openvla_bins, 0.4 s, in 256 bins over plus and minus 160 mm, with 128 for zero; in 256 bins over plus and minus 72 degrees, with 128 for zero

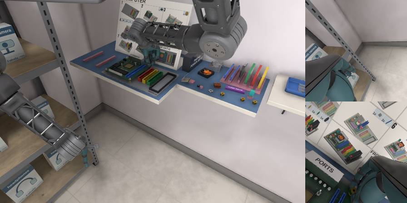R -13 -194 937, 0 77 64, 53 -54 66, 4, tips 12 37 123, 25 58 125, 6 53 123, -10 40 61. L -308 243 850, -1 77 63, 34 60 -73, 96, tips 15 12 123, 21 -106 124, 4 -106 125, -13 -107 122. Camera 1364, 0 -77 -64

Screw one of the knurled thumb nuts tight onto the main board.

128 128 128 128 116 118 31 125 115 132 129 136 130 128 134 129 128 128 129 128 128 128 128 128 128 255 128 128 128 128 128 128 128 128 128 128 128 128
